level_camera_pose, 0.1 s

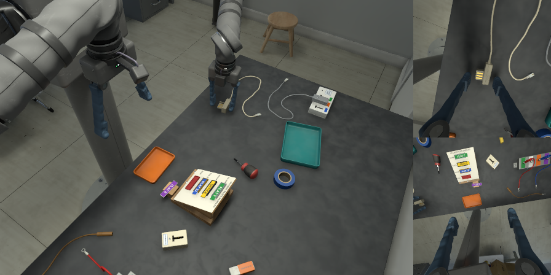R -177 481 475, 0 100 0, -55 0 -84, 124. L 65 756 794, 0 100 0, 92 0 -39, 56. Camera 792, 1 77 64, 100 -1 0
R456620369500600500445500416124 L516689449500600500592500461056

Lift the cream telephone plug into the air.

L516693449500600500592500462056
